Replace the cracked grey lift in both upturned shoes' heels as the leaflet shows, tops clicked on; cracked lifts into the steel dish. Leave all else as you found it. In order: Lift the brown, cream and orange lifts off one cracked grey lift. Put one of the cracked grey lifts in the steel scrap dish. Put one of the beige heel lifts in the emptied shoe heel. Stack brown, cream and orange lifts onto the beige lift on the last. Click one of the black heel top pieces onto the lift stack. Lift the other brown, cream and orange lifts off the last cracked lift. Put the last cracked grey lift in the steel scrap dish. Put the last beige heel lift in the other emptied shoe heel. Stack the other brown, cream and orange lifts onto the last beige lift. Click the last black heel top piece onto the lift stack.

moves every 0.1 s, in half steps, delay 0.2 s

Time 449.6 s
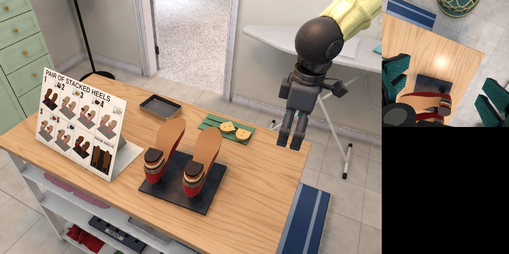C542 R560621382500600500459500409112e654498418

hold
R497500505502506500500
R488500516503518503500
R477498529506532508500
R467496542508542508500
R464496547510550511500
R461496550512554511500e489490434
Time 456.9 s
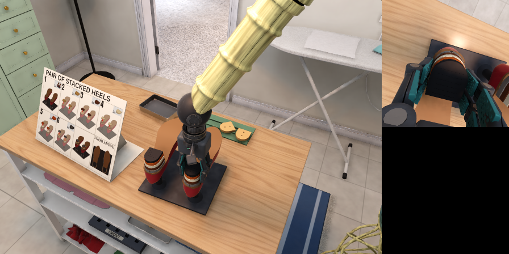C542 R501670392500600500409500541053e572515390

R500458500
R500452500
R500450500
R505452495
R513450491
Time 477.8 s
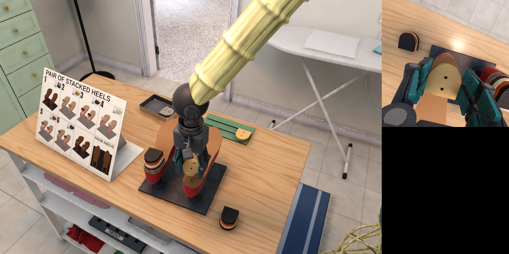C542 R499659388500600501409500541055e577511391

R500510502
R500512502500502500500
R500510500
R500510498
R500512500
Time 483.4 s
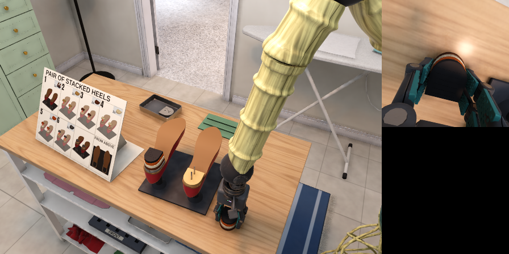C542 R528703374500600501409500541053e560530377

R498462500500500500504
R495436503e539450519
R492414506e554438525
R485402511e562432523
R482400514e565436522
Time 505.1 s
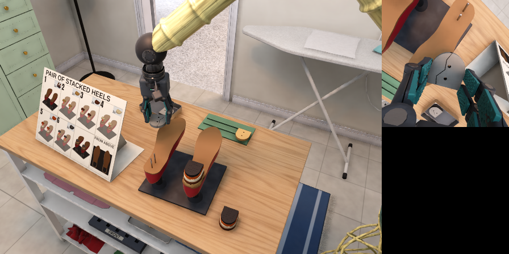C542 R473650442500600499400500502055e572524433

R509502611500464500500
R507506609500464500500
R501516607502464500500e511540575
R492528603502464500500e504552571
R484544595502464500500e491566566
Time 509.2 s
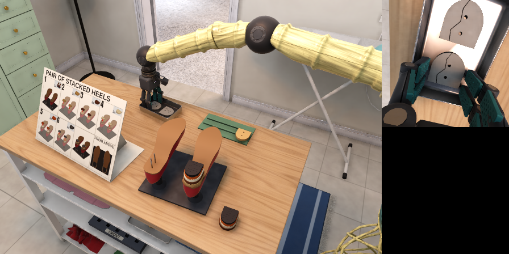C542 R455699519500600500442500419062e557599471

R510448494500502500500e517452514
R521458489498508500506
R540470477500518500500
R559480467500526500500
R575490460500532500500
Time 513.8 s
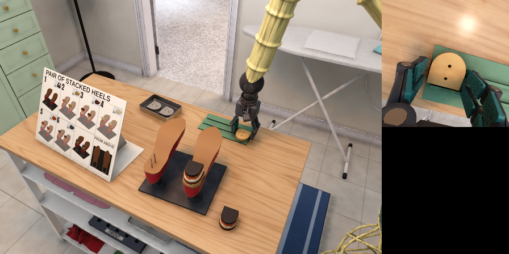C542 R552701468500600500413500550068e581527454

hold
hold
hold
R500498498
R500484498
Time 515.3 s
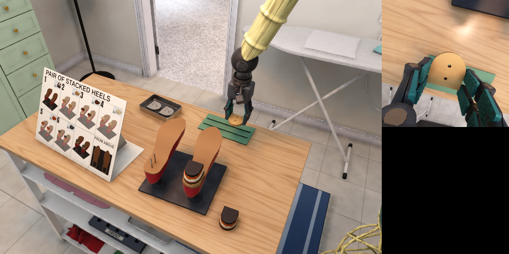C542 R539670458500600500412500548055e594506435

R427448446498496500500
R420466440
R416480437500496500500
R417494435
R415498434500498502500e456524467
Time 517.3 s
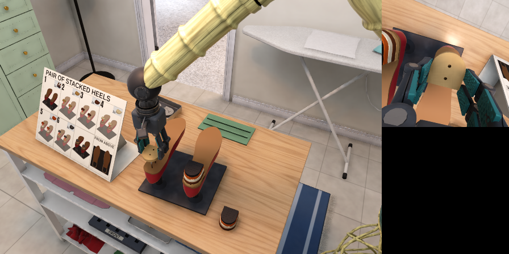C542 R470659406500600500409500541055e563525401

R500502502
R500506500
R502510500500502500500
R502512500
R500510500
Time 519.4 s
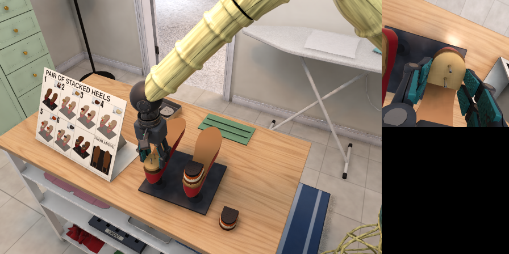C542 R470671406500600500409500541055e558532401

hold
hold
R502498500
R500482500
R500462500e518478504
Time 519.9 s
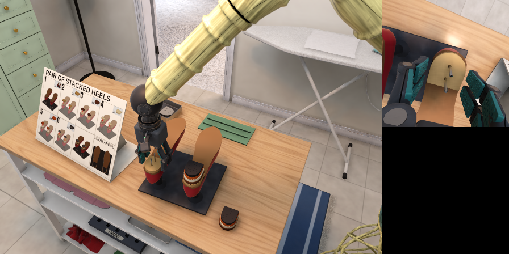C542 R470672406500600500409500541066e557532401

R500440498e526466504
R505430497e531462499
R518436492e537456492
R538454480e540456487
R564474464e546452478
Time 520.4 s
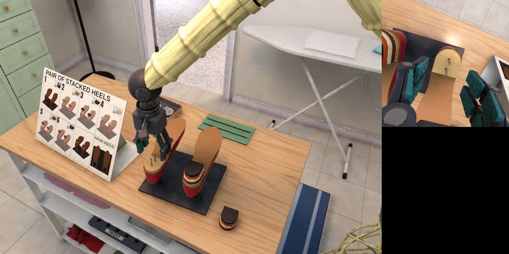C542 R471657405500600500409500541066e564523400

R585488452e551448469
R597498447e552450465
R599504446e550454465
R599512446e547462466
R597516445e543468467
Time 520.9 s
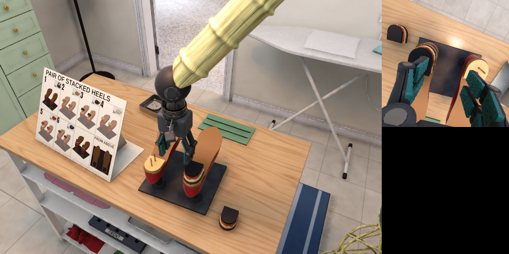C542 R493654393500600500409500542066e578510392

R597522447e539474466
R595526449500498500500e533478467
R588542451e516490469
R578560457e495506470
R555582468e466528478
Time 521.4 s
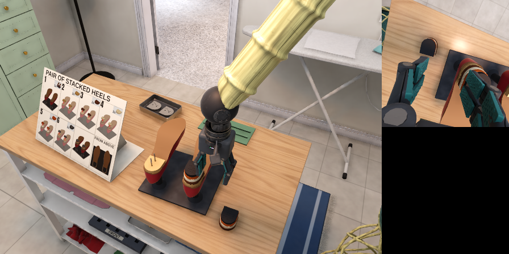C542 R521662378499600500409499541066e587504382

R531596481e441546496
R516604492499500498500e428560510
R505598497e429564506
R500574500e447552500
R500548498e467534498
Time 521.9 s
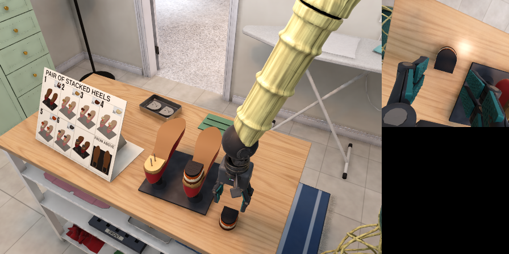C542 R527687374501600500409501541066e572516380

R502522499
hold
hold
R500502500
R500504500
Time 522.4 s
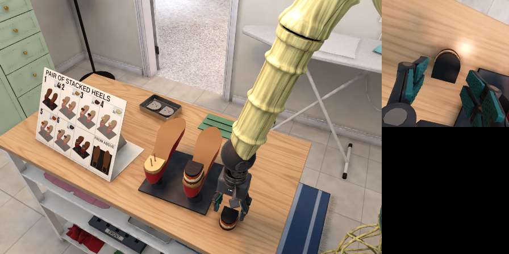C542 R528691374500600500409500541066e568521379

R500516500
R500530500
R500542500
R500546500
R502540499
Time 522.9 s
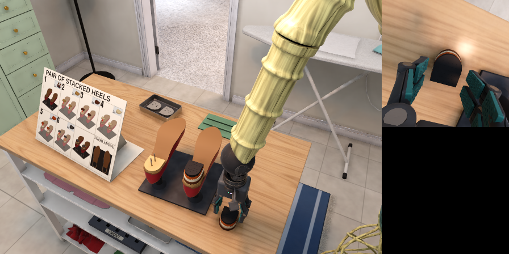C542 R527698374500600500409500541066e564525379

R500530498
R500518500
R500506500
hold
R500500500500500500480
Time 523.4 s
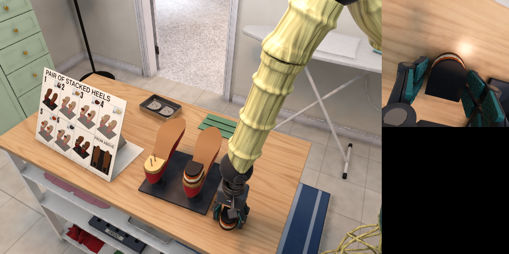C542 R528703374500600500409500541066e560530378

R500502500
hold
hold
R500498500
R500484500500500500493
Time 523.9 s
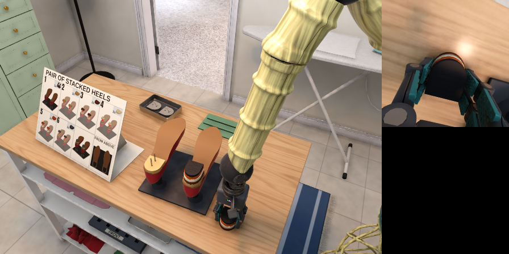C542 R528703374500600500409500541053e560530378

R500464500500500500504
R500436498
R502414499
R502400500e566426516
R498396501e572428519
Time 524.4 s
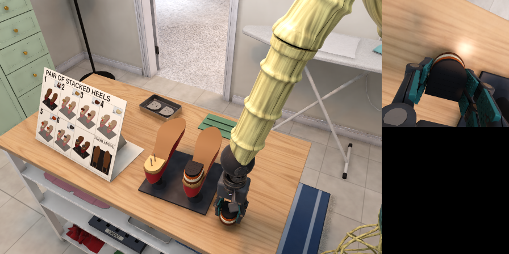C542 R528690374500600500409500541053e569520378

R488398505e572436519
R479402511e565446522
R460414521e545462527
R441428533e523478532
R426450542e498498534
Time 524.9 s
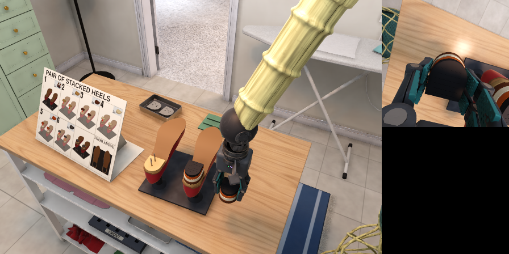C542 R521661377500600500409500541053e586504384

R413466547e481512535
R408480548e467524533
R408488548e462530532
R407494552e455534533
R405500551e453540532
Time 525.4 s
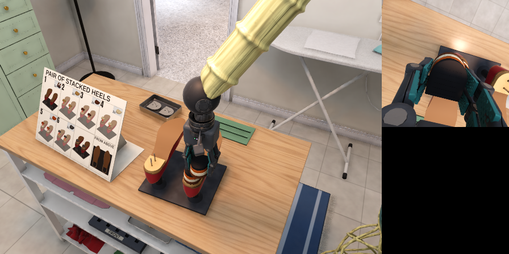C542 R501654389501600500409501541053e581508394

R405502551e452544530
R408504548e454546530
R418508544e455546526
R432516535e460544521
R458522523
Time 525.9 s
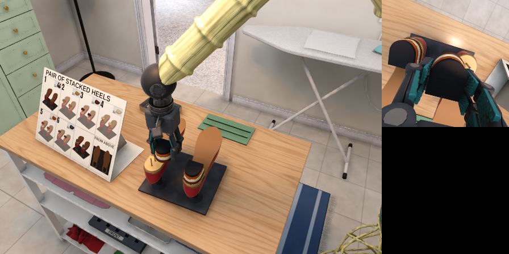C542 R474655404501600500409501541053e568520403

R479526509
R496516501
hold
R500500500
hold
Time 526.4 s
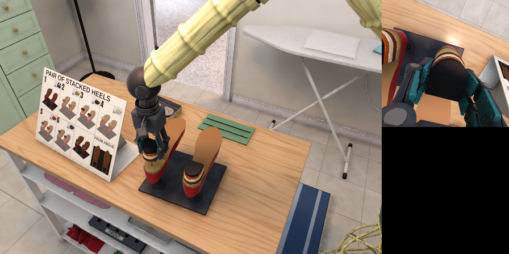C542 R470659406500600500409500541053e563525405

R500502500
R502504499
R502508499
R500510500
R500512500
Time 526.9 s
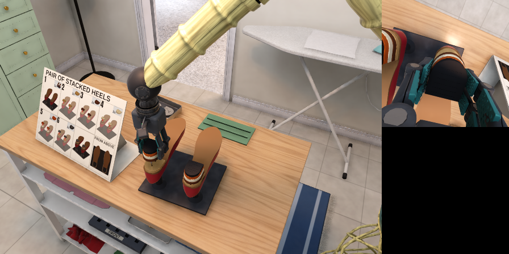C542 R470660406500600500409500541053e563526405

R500512500
R502512500
R500510500
R500510500
R500512500
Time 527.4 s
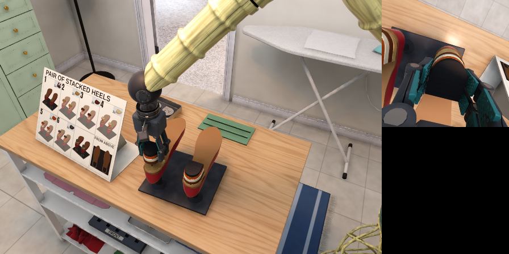C542 R470663406500600500409500541053e561527405

R500512498
R500510498
R500510500
R500510500
R500510500
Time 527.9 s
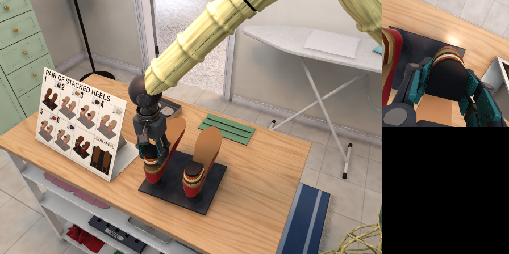C542 R470666406500600500409500541053e560529404

R502510499
R502512499
R500512500
R500512500
R500510498
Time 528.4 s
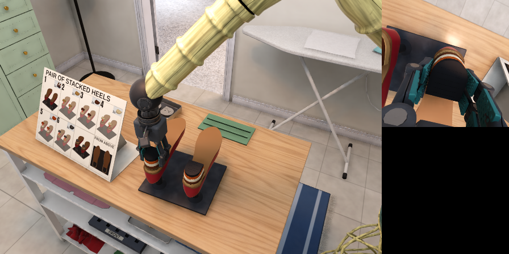C542 R470668406500600500409500541053e559530404

R500510498
hold
hold
R500500500
hold
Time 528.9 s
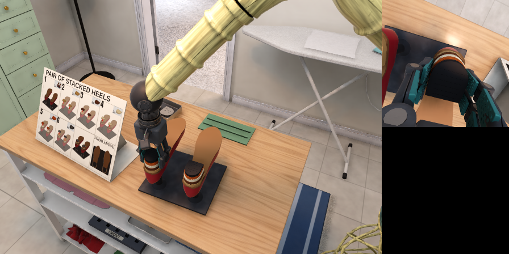C542 R470670406500600500409500541053e558531404

hold
hold
R500502498500500500510
hold
hold
R500500500
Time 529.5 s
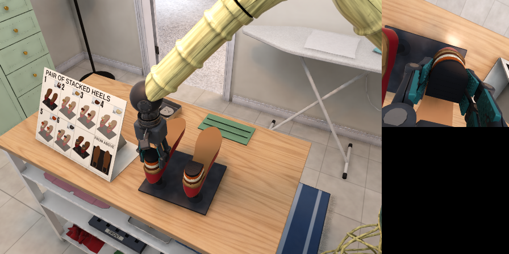C542 R470670406500600500409500541063e558531404

R500494500
R500480500
R500464500
R502454499
R499456494500500500465
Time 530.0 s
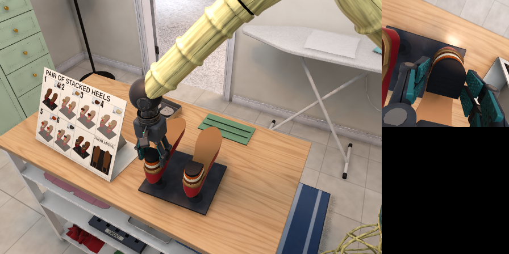C542 R470666406500600500409500541063e560529404

R495474486
R492492484
R495500488
R499504496
R502508500
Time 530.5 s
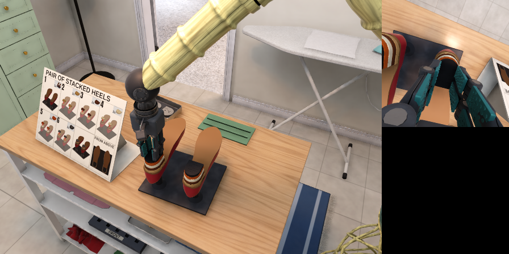C542 R468659404500600500409500541028e562526402

R501514502
R500520500
R500524500
R500530500
R500534500
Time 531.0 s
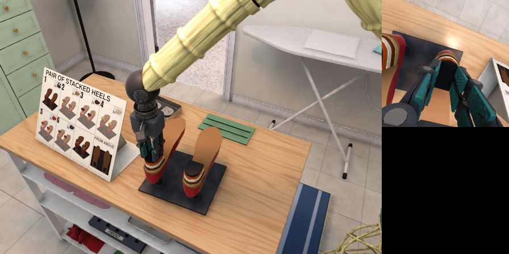C542 R469660404500600500409500541028e562527402

hold
R500530500
R500520500
R500506500e503498507
R500488500e509490506
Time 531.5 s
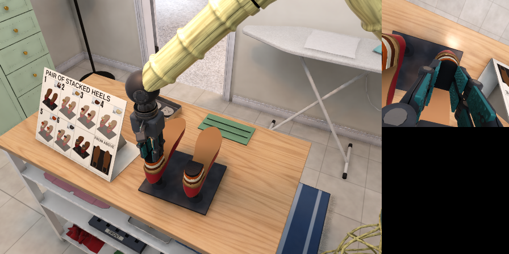C542 R469660404500600500409500541028e561527401

R500474500e512484503
R500468498e513484499
R500478498e508490500
R500492500
hold
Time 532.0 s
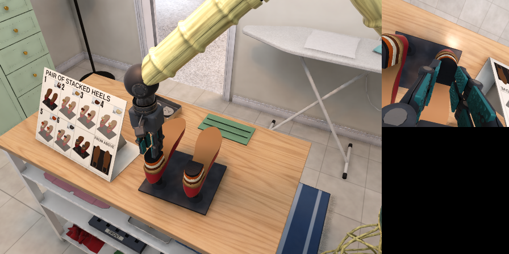C542 R469655403500600500409500541028e564524402

hold
hold
hold
R500488500500500500540
R500472500500500500540
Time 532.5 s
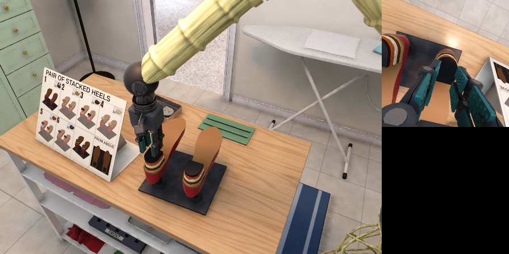C542 R469654404500600500409500541028e564524402

R507450497500500500540
R516438494500500500540
R534438487500500500540
R549448483500500500530e551450492
R565460478e556450491
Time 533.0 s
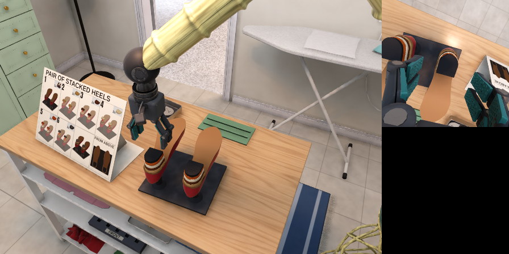C542 R472641402500600500409500541105e572516401

R573472476e557452487
R572480476e555456486
R565482478e548462487
R549488483500500498500e537474490
R533492489e524484495
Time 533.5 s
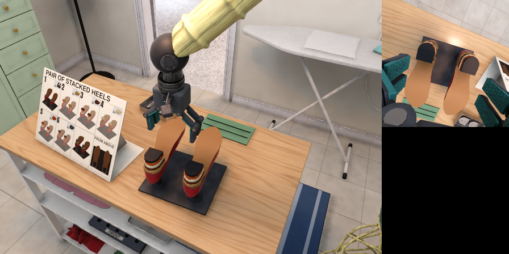C542 R492633396499600500409499541112e587503397

R516498494
hold
hold
hold
hold
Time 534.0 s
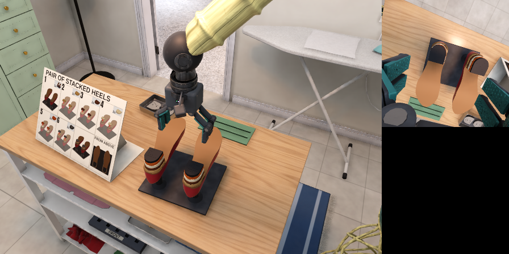C542 R495632395500600500409500541112e590501396

hold
hold
hold
hold
hold
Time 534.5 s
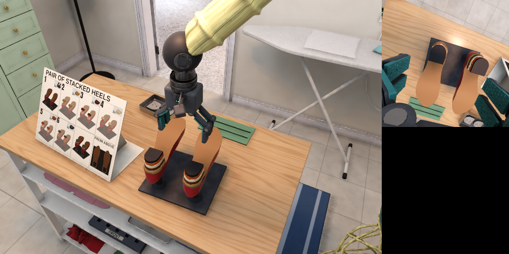C542 R495632395500600500409500541112e590501396

hold
hold
hold
hold
hold
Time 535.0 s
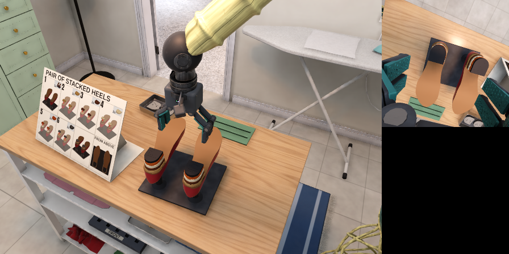C542 R495632395500600500409500541112e590501396

done
